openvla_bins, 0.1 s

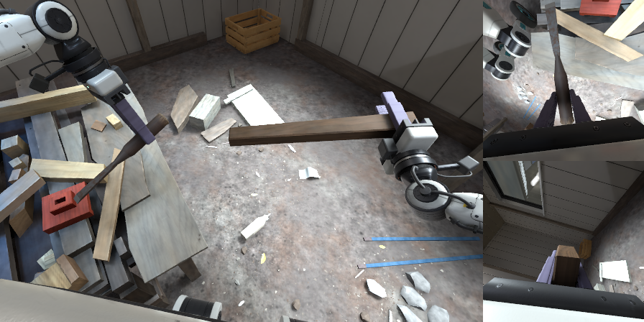R 349 -140 564, 6 -81 58, 13 58 80, 30. L -236 -62 566, 32 66 68, -68 -34 65, 32. Base. Head 10 52. Camera 1042, 0 -62 -79

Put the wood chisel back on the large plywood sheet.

116 131 139 127 131 116 2 125 144 136 119 124 133 44 128 128 128 128 128
